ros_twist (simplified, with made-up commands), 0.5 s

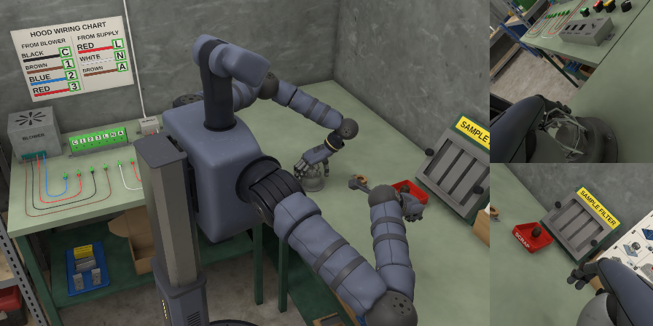R 452 -262 1021, 19 4 -98, 96 20 19, 70, tips 15 4 124, 24 89 126, 6 89 125, -10 40 66, -21 39 60. L 486 170 905, 0 0 -100, 86 -51 0, 88, tips 15 3 124, 20 -104 125, 4 -96 126, -12 -96 122, -27 -97 106. Base. Camera -384 -891 1911, 40 71 -57, 86 -51 -3

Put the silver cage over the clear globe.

right_twist: {linear: {x: 0.000, y: 0.000, z: 0.000}, angular: {x: 0.00, y: 0.00, z: 0.00}}
right_gripper: {position: 0.070}
right_thumb: {thumb_x: 0.000, thumb_y: 0.000, thumb_z: 0.000}
right_index: {index_x: 0.000, index_y: 0.000, index_z: 0.000}
right_middle: {middle_x: 0.000, middle_y: 0.000, middle_z: 0.000}
right_ring: {ring_x: 0.000, ring_y: 0.000, ring_z: 0.000}
right_little: {little_x: 0.000, little_y: 0.000, little_z: 0.000}
left_twist: {linear: {x: -0.001, y: 0.004, z: 0.000}, angular: {x: 0.01, y: 0.00, z: 1.96}}
left_gripper: {position: 0.083}
left_thumb: {thumb_x: 0.000, thumb_y: 0.000, thumb_z: 0.000}
left_index: {index_x: 0.001, index_y: 0.021, index_z: 0.002}
left_middle: {middle_x: 0.000, middle_y: 0.000, middle_z: 0.000}
left_ring: {ring_x: 0.000, ring_y: 0.000, ring_z: 0.000}
left_little: {little_x: 0.000, little_y: 0.000, little_z: 0.000}
cmd_vel: {linear: {x: 0.000, y: 0.000}, angular: {z: 0.000}}
